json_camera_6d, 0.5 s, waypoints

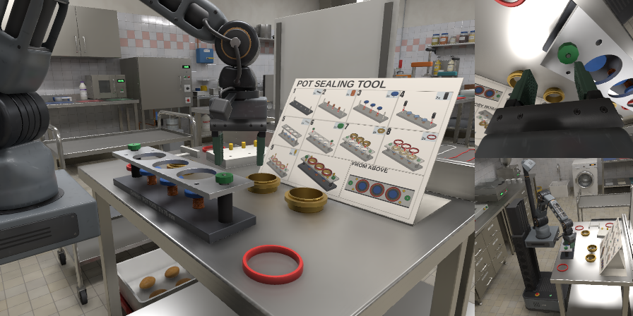R 4 -3 577, 1 97 24, -100 -1 9, 62. Base. Camera 273, -1 -97 -24
{"arm": {"position": [0.004, -0.003, 0.577], "rotation": [-0.087, 0.245, -0.966, -0.996, -0.012, 0.087], "gripper": 0.062}, "base": [0.000, 0.000, 0.000]}

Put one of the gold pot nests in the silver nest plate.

{"arm": {"position": [0.075, -0.001, 0.622], "rotation": [0.471, 0.219, -0.854, -0.882, 0.124, -0.454], "gripper": 0.094}, "base": [0.000, 0.000, 0.000]}
